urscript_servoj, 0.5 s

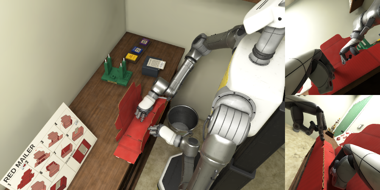R joints 35 37 -87 96 14 -7 28, 460 21 834, 9 33 -94, 25 90 34, 0, tips 22 48 87, 18 54 135, 6 47 80, -11 43 71. L joints 0 31 -79 95 -85 -76 118, 369 85 879, 74 -4 -67, -67 -2 -74, 0, tips 23 -48 87, 16 -66 138, 6 -47 80, -11 -43 71. Torso joints 901. Base. Camera 155 700 2014, 26 -56 -79, -90 -44 2
servoj([0.6026, 0.6460, -1.5163, 1.6780, 0.2446, -0.1288, 0.4813]) # right
rq_move(255) # right
set_thumb([0.022, 0.048, 0.087]) # right
set_index([0.018, 0.054, 0.135]) # right
set_middle([0.006, 0.047, 0.080]) # right
set_ring([-0.011, 0.043, 0.071]) # right
servoj([-0.0020, 0.5490, -1.3734, 1.6591, -1.4869, -1.3193, 2.0632]) # left
rq_move(255) # left
set_thumb([0.023, -0.048, 0.087]) # left
set_index([0.016, -0.066, 0.138]) # left
set_middle([0.006, -0.047, 0.080]) # left
set_ring([-0.011, -0.043, 0.071]) # left
set_torso([0.901])
set_base([0.000, 0.000, 0.0000])

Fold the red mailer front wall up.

servoj([0.5967, 0.6284, -1.5232, 1.6485, 0.2452, -0.1330, 0.4754]) # right
set_thumb([0.022, 0.047, 0.087]) # right
set_index([0.017, 0.063, 0.137]) # right
servoj([-0.0559, 0.6717, -1.3849, 1.8042, -1.5626, -1.3538, 2.0612]) # left
set_index([0.018, -0.053, 0.135]) # left
set_torso([0.900])
set_base([0.000, 0.000, -0.0002])
